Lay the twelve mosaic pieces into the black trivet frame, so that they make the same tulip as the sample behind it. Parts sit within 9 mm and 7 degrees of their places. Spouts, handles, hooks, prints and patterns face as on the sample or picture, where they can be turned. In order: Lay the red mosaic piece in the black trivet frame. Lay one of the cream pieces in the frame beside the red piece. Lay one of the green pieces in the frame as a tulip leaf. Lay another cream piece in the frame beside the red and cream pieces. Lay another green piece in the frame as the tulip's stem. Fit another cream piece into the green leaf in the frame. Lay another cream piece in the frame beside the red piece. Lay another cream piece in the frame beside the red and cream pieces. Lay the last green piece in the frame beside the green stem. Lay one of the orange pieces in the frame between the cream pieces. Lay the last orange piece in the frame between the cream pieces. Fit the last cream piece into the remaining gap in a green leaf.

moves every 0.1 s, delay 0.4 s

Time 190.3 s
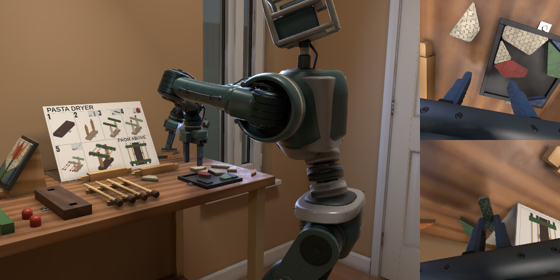C510 R453585685469595505485500401016e543521667 L480589625499600500569501427069e472514553

R518501476499480499500e515500509 L461503486500495500500
R517501476499480499500 L473506491500496500500
R516501475500481500500 L484510495500497500500
R516501475500481500500 L494508498500498501500
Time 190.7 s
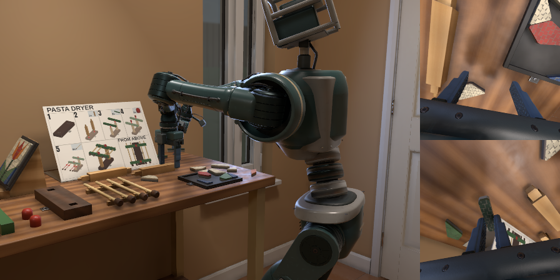C510 R460584676469595496514501401016e552517673 L459589617500600500573500432075e467516544

R516500475500480500500
R516501475499480500500 L500499500
R516501475499481499500
R515501475500481499500 L500500500
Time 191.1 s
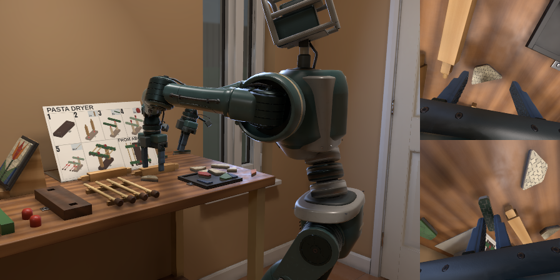C510 R468584666471595487541500409016e558517676 L446591612500600500577500436075e465519542

R514500475500481500500
R515501475500480500500
R515501475499480500500
R514501474499481500500
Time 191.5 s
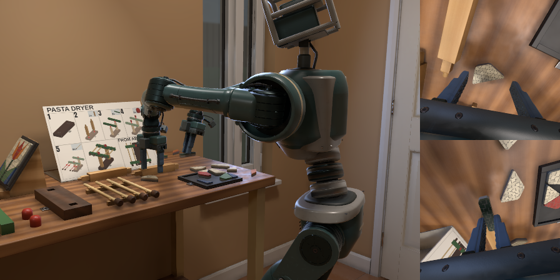C510 R475585656476595480565500424016e561518678 L446592612499600500578501437075e465519542

R514500474500481500500
R515501474500480500500e496498498
R514501475500480499500
R514501475500481499500
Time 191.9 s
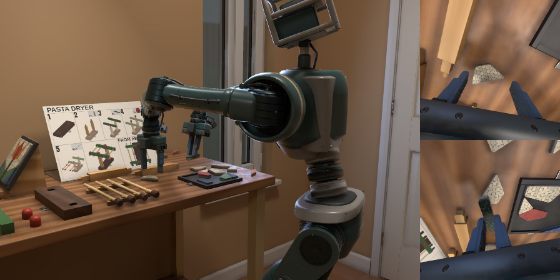C510 R481585645483595474584500446016e562518679 L446592612499600500578501437075e465519542

R514500475500481500500
R515500475500481500500
R515501475499480500500
R515501475499480500500
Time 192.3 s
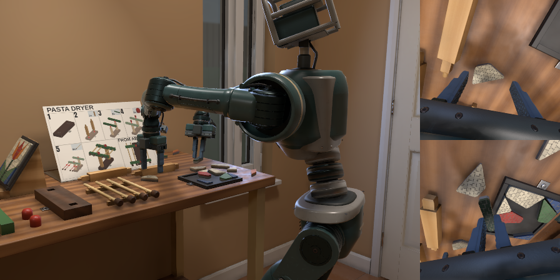C510 R487586634491595470596500472016e561518678 L446592612499600500578501437075e465519542

R514501476500481500500
R514500476500481500500
R515501476500481499500
R516501477500480499500e487498492
